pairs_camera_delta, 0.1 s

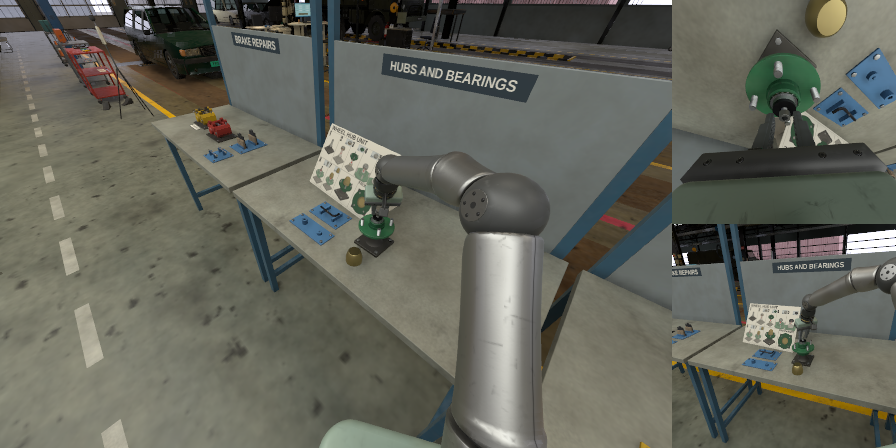R 147 -44 865, 2 45 89, -100 -3 4, 26. Camera 699, 0 -75 -66

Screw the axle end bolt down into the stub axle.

position x=+0 y=+1 z=+2 rotation rx=-14.5 ry=-0.7 rz=+0.7
